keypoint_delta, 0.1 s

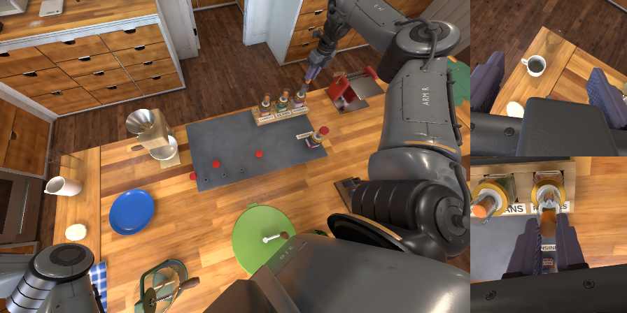R 351 545 612, 0 100 0, 91 0 41, 19. L -698 265 51, -45 70 55, 77 0 64, 94. Base. Head -39 69. Camera 1688, 0 93 36, 100 0 0

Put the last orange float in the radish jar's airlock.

R500504499505499502497499499 L500500500 B500500500
